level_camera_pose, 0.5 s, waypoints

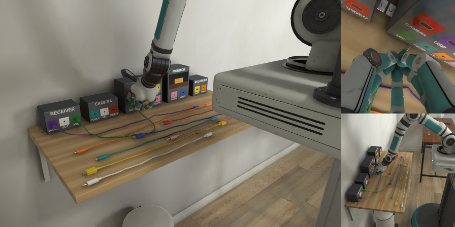R -127 363 980, -34 78 53, 93 19 32, 8, tips 0 -11 147, 7 0 146, 3 11 149, -10 10 148, -11 -5 148. Base. Camera 1336, 0 38 93, 100 -1 0
R468591495466578553593519532008t500500500i500500500m500500500r500500500l500500500 B500500500

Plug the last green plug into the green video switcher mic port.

R468591495463579549590518539000t500504498i499501499m494492495r503493497l506504496
